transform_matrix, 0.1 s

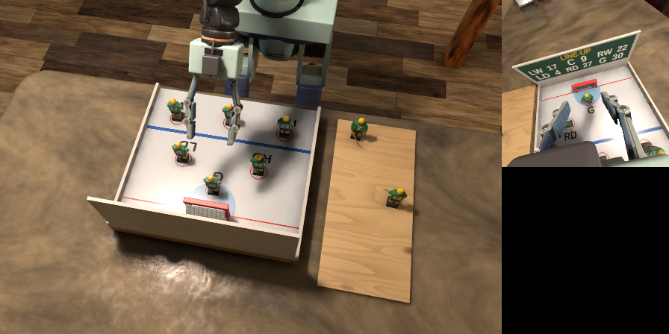R 530 -47 210, 64 1 -77, 2 -100 0, 73. Camera 970 152 992, -43 -12 -90, -21 98 -3
matrix: 0.772 0.020 0.636 0.530 0.019 -1.000 0.009 -0.047 0.636 0.005 -0.772 0.210; gripper: 0.073

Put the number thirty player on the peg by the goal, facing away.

matrix: 0.774 0.020 0.633 0.510 0.018 -1.000 0.010 -0.047 0.633 0.003 -0.774 0.245
